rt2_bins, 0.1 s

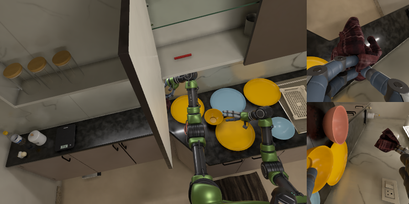R 643 104 190, 1 97 -23, -18 23 96, 126, tips 0 -75 146, 12 74 147, -12 74 147. L 688 510 348, -30 45 -84, 25 89 39, 0, tips 0 7 145, 12 -8 145, -12 -6 147. Base. Camera -56 245 1474, 50 25 -83, 18 -97 -18

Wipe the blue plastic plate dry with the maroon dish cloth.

0 128 128 128 128 128 128 0 128 128 128 128 128 128 128 128 128 128 128 128 128 128 128 255 128 128 128 128 128 128 128 128 128 118 152 129
